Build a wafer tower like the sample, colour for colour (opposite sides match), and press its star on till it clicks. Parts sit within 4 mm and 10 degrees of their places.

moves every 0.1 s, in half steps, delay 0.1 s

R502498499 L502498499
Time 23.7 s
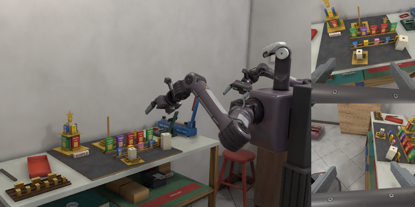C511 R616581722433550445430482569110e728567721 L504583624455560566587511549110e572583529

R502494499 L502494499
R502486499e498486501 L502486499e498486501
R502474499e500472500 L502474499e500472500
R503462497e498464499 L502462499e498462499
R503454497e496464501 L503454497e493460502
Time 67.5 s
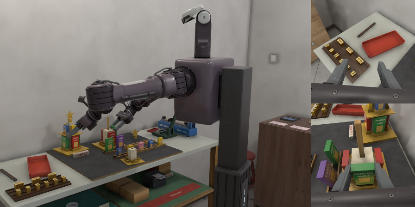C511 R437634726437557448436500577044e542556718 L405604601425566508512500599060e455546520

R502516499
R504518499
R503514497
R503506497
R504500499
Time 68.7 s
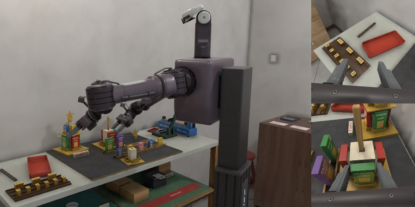C511 R438638726437557448436500577059e540560716 L405604601425566508512500599060e455546520

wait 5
R503496497
hold
hold
R502498499
hold
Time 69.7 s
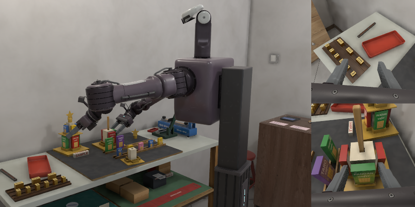C511 R437638726437557448436500577059e540560716 L405604600425566508512500599060e455546520

R504494499
R515480506
R525464515500502500500
R532448527500516500500
R538436535500530500500
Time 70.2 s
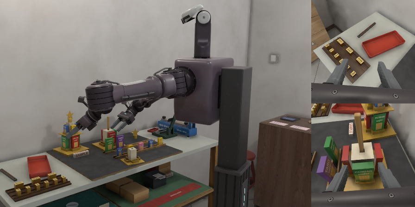C511 R442629731433557453443500582059e548552722 L405604601425566508512500599060e455546520

R542428538500534500500
R543426539498536499500
R546430531498538499500e584450520
R551438518500538500500
R560446500500536500500
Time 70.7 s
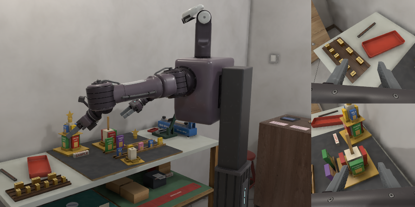C511 R455611739420557480476500597059e574537730 L405604601425566508512501599060e455546520

R569454483498536499500
R573456476500536500500
R576456473500536500500
R576458473500538500500
R574460472500538500500
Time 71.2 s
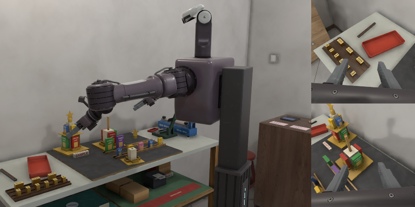C511 R476599733419557510512500599059e603537726 L405604601425566508512501599060e455546520

R574460472498536499500
R573460474498534499500
R560468479501528498500
R542478484501520498500
R521488493500510500500
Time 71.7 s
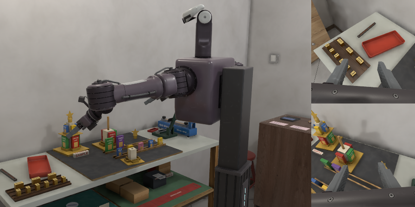C511 R491590728424557530537500593059e619542718 L406604600425566508512500599060e455546520

R505496497500504500500
R501500498
hold
hold
hold
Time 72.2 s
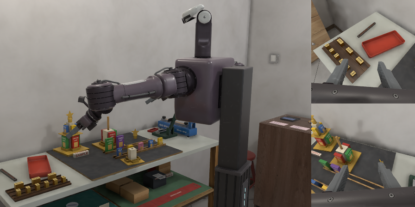C511 R492590728424557531538500592059e620542718 L405604601425566508512501599060e455546520

B500500497
B500502489
B500504478
B500506466
B499508455
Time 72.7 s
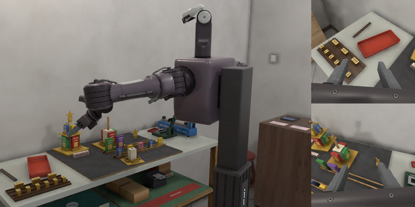C511 R499590731427558536544500590059e626542713 L405604609426566513518500598060e449546526

B499509446
B500510438
B500511432
B500512428
B500513426
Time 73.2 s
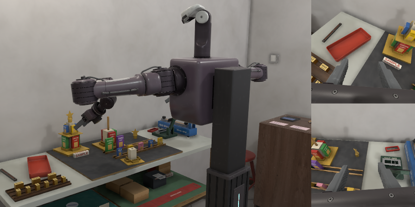C511 R530590738437558553565500576059e649542689 L409604643431566531541501591060e432546551

B500513425
B499512426
B499512429
B500511435
B500510441
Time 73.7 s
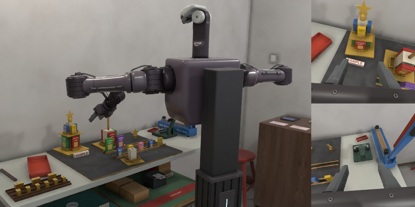C511 R566590736454557568583500556059e667542656 L424604678442566548565501576060e420546583

B500508449
B500507459
B500505470
B499503481
hold
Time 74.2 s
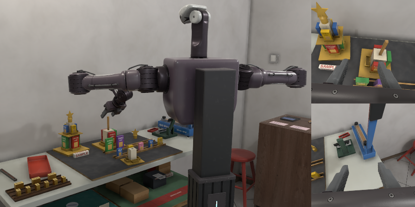C511 R584590731465558574590500543059e673542638 L435604694450566556575501566060e418546601

hold
hold
hold
hold
hold
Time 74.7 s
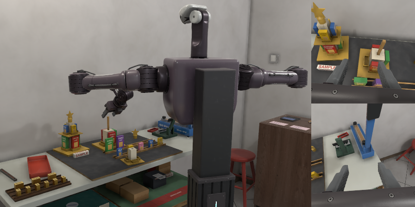C511 R584590731465558574590500543059e673542638 L435604694450566556575501566060e418546601

hold
L502514494498500499500
L504534493497500497500
L506556491497500495500
L509570490495500495500
L509578488493500494500
